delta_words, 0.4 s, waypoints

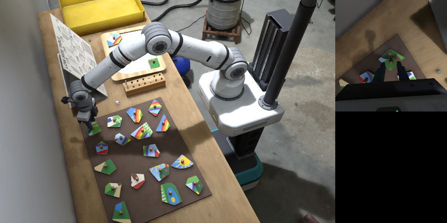R -358 1152 795, 0 100 0, 14 0 99, 30. Base. Camera 2078, -1 80 60, 100 1 0

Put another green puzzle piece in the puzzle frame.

R left 1 down 26 away 1 tipaway 0
